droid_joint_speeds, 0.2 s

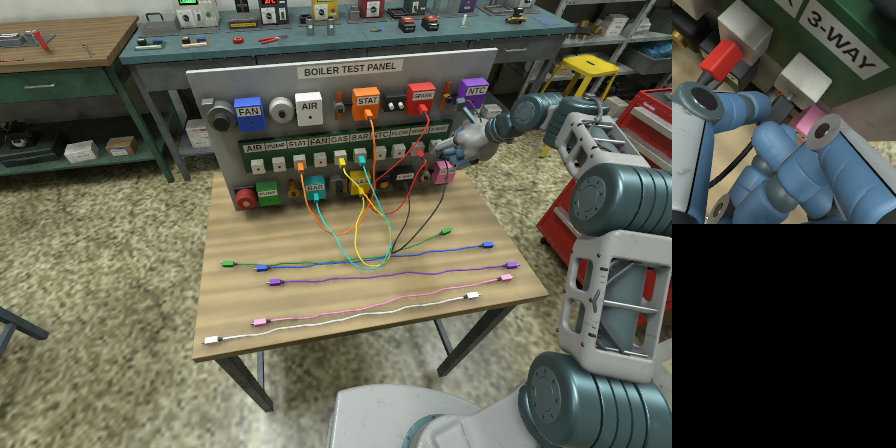R joints 58 -55 41 62 -36 41 102, 745 -18 184, 47 42 -78, 36 -90 -26, 0, tips 0 -26 159, -23 0 98, 0 -14 135, -1 0 150. Torso joints 589. Base. Head 9 50. Camera 16 175 697, 64 10 -76, 15 -99 0

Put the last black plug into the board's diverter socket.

[-0.05, 0.05, 0.02, -0.04, 0.00, 0.02, 0.02, 1.00, 0.000, 0.000, 0.000, 0.000, 0.000, 0.000, 0.000, 0.000, 0.000, 0.000, 0.000, 0.000, 0.000, 0.000, 0.000, 0.00, 0.00, 0.00]
